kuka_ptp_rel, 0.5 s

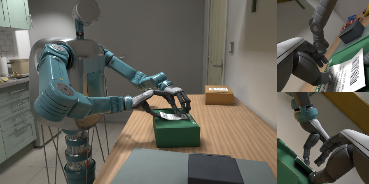R joints 64 58 -98 132 -48 -66 102, 494 -155 974, 80 17 -57, 54 20 82, 57, tips 14 7 124, 21 80 125, 4 80 125. L joints 61 7 -65 84 28 -35 23, 566 -148 955, 34 -42 -84, -53 65 -54, 25, tips 15 -27 124, 21 -67 125, 4 -67 125. Torso joints 295. Base. Camera 561 -1006 1230, -20 96 -21, 98 19 -4

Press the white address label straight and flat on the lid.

R: PTP_REL {A1 -0.01, A2 0.11, A3 0.06, A4 0.40, A5 0.13, A6 -0.16, A7 -0.28}
R: GRIP(55.7)
R: SET_thumb({thumb_x 0.7, thumb_y 1.6, thumb_z 0.0})
L: GRIP(49.3)
